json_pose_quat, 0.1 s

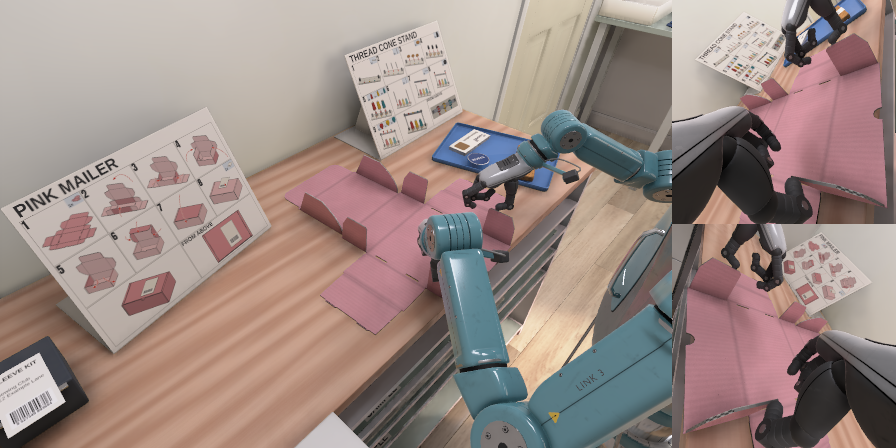R 432 -91 69, 7 7 -99, 70 70 10, 26, tips 19 20 105, 16 77 107, 6 44 74. L 433 129 69, 7 -7 -100, -70 71 -10, 26, tips 19 -20 105, 16 -77 107, 6 -44 74. Base. Camera 157 703 698, 51 -56 -65, -74 -67 0
{"right": {"position": [0.432, -0.091, 0.069], "rotation": [0.019, 0.383, 0.922, 0.047], "gripper": 0.026, "thumb": [0.019, 0.020, 0.105], "index": [0.016, 0.077, 0.107], "middle": [0.006, 0.044, 0.074]}, "left": {"position": [0.433, 0.129, 0.069], "rotation": [0.021, -0.380, 0.924, -0.045], "gripper": 0.026, "thumb": [0.019, -0.020, 0.105], "index": [0.016, -0.077, 0.107], "middle": [0.006, -0.044, 0.074]}, "base": [0.000, 0.000, 0.000]}

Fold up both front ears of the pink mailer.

{"right": {"position": [0.432, -0.064, 0.063], "rotation": [0.019, 0.385, 0.922, 0.047], "gripper": 0.028, "thumb": [0.020, 0.017, 0.106]}, "left": {"position": [0.433, 0.102, 0.063], "rotation": [0.020, -0.380, 0.923, -0.050], "gripper": 0.027, "thumb": [0.020, -0.017, 0.106], "index": [0.016, -0.078, 0.108], "middle": [0.006, -0.044, 0.075]}}
